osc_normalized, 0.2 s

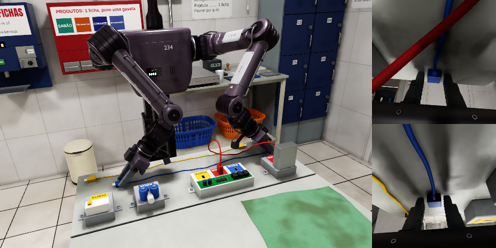R 433 -226 17, 1 -67 -74, 100 2 -1, 31. L 420 357 19, -1 67 -75, -100 -2 0, 31. Base. Camera 1199 -199 520, -89 24 -39, 28 96 -5

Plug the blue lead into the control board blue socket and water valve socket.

[-0.004, -0.002, -0.005, -0.007, -0.012, -0.001, 1.00, -0.001, 0.006, -0.002, 0.000, 0.000, 0.000, 1.00, 0.000, 0.000, 0.000]
